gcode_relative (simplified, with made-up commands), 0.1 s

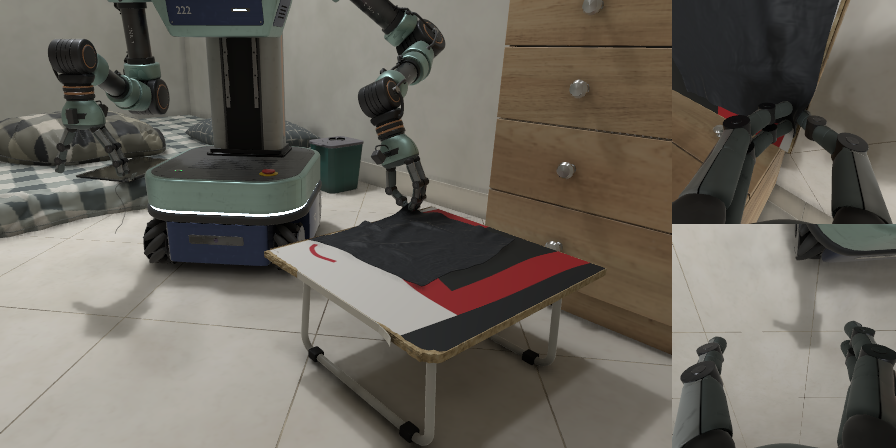R 328 -237 299, 0 0 -100, 0 100 0, 126, tips 0 -75 146, 12 74 147, -12 74 147. L 314 476 240, 21 35 -91, -55 -73 -41, 4, tips 0 22 147, 12 1 145, -12 3 145. Camera 1352 423 559, -94 -10 -34, -11 99 0

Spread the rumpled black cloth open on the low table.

T1 G91 G1 X-0.3 Y-0.3 Z0.1
T2 G91 G1 X7.5 Y11.4 Z4.5 A-1.0 B1.8 C0.0 S0.6
